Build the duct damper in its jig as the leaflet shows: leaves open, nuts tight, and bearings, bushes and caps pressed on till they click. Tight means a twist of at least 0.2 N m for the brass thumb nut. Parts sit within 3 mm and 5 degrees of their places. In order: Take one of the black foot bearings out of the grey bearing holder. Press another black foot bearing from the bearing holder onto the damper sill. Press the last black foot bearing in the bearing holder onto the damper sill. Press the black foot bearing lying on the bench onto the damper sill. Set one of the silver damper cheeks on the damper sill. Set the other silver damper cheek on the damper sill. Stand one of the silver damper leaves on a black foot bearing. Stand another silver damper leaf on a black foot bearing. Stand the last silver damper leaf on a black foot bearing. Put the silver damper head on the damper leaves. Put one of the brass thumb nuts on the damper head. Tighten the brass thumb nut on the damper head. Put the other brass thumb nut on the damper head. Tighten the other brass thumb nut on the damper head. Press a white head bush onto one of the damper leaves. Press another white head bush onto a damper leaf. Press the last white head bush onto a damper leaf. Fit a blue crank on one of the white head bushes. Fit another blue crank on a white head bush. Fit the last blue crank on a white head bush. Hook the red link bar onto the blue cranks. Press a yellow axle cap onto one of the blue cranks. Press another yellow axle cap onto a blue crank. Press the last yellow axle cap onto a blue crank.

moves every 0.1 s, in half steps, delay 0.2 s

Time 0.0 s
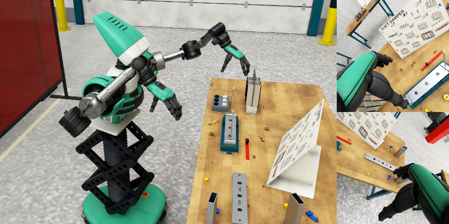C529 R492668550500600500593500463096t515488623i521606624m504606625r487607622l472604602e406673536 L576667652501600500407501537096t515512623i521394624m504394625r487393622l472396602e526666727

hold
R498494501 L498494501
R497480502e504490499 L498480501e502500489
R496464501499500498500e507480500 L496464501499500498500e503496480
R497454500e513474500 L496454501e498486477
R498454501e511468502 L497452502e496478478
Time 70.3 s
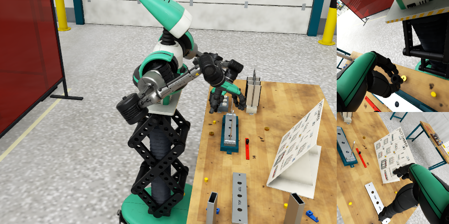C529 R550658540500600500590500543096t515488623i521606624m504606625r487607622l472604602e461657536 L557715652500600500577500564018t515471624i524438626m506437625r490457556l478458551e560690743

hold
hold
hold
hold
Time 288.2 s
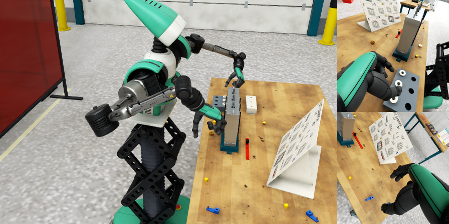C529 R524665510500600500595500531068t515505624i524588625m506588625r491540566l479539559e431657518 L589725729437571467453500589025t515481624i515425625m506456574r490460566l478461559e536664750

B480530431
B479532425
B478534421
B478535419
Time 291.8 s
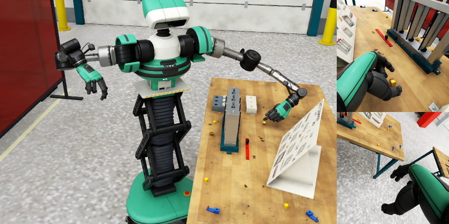C529 R417665583500600500585500447068t515505624i524588625m506588625r491540566l479539559e364657660 L630742669436571529541500591025t515481624i515425625m506456574r490460566l478461559e608676712

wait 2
L500500500
L502502499
L500504497500498500500
L501506494
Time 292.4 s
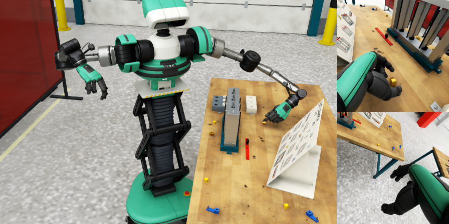C529 R417665583500600500585500447068t515505624i524588625m506588625r491540566l479539559e364657660 L630743669436571529541500591025t515481624i515425625m506456574r490460566l478461559e608677711

L500510497500498500500
L500510497
L500510500
L500510500
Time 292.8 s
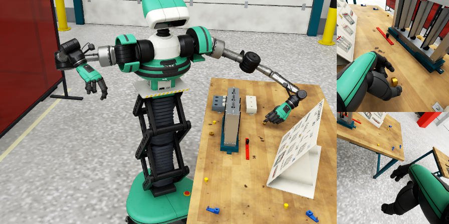C529 R417665583500600500585500447068t515505624i524588625m506588625r491540566l479539559e364657660 L630745668435571529540500592025t515481624i515425625m506456574r490460566l478461559e607678709

L500512500
L499510498
L500510500
L500510500
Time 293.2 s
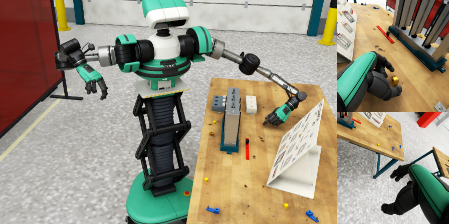C529 R417665583500600500585500447068t515505624i524588625m506588625r491540566l479539559e364657660 L630747668435571528540500592025t515481624i515425625m506456574r490460566l478461559e606680707

L500510500
L500508500
L500504500
hold
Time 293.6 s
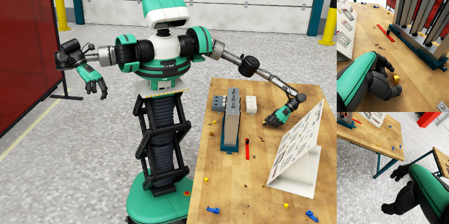C529 R417665583500600500585500447068t515505624i524588625m506588625r491540566l479539559e364657660 L630749668435571528540500592025t515481624i515425625m506456574r490460566l478461559e605682703

hold
Lt500495500i500504500
hold
Lt500495500i500505500
